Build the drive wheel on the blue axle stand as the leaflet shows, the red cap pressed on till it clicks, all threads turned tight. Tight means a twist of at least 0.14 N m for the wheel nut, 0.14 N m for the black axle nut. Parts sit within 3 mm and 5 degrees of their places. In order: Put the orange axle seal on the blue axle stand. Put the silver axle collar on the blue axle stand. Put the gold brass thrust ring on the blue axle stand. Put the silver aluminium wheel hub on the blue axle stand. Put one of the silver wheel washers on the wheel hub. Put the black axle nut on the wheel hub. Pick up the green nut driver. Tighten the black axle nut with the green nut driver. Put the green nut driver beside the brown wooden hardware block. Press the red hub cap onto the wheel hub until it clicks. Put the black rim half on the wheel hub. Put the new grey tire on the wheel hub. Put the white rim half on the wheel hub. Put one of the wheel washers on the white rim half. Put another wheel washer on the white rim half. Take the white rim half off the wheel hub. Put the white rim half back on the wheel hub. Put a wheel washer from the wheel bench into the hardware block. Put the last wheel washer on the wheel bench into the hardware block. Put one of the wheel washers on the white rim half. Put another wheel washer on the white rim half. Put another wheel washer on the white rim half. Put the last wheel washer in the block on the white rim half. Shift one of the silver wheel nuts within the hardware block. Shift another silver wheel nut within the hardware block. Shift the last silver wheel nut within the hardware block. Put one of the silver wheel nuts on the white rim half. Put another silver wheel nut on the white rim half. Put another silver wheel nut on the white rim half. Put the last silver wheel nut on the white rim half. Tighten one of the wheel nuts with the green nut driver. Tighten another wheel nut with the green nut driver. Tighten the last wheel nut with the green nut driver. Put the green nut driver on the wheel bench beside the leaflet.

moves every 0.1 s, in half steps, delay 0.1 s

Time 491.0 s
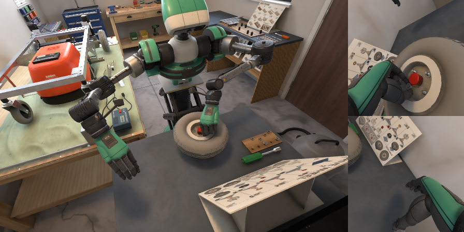C543 R449621325500600500574500433095t515492624i521602626m504602625r488603622l473600604e404600415 L527644373512599490542504591007t515470625i515439625m506457573r490460565l479461559e601586448

L500500500
hold
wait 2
L500502500
hold
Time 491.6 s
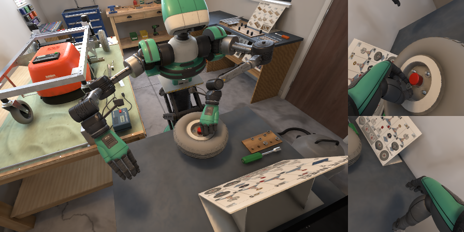C543 R449621325500600500574500433095t515492624i521602626m504602625r488603622l473600604e404600415 L527644373512599490542504591007t515470625i515439625m506457573r490460565l479461559e601586448

hold
hold
hold
L500504500
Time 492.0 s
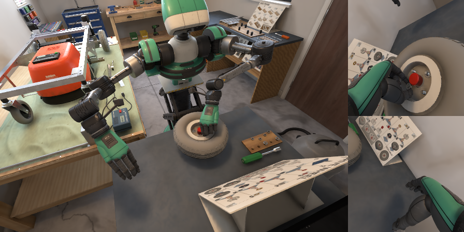C543 R449621325500600500574500433095t515492624i521602626m504602625r488603622l473600604e404600415 L527644373512599490542504591007t515470625i515439625m506457573r490460565l479461559e601586448

hold
hold
hold
hold
L500502500t501499500
